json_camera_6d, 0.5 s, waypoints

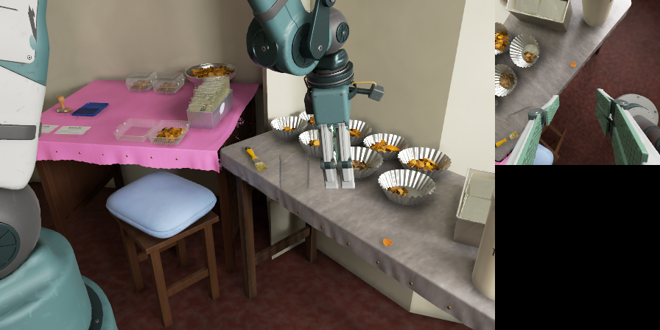R 203 3 960, 21 81 55, -23 59 -78, 84. Camera 1412, -5 -87 -48
{"arm": {"position": [0.203, 0.003, 0.960], "rotation": [0.951, -0.039, -0.306, -0.226, 0.587, -0.778], "gripper": 0.084}}

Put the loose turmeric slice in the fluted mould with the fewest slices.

{"arm": {"position": [0.268, 0.052, 1.004], "rotation": [0.665, 0.304, -0.682, -0.724, 0.485, -0.490], "gripper": 0.039}}
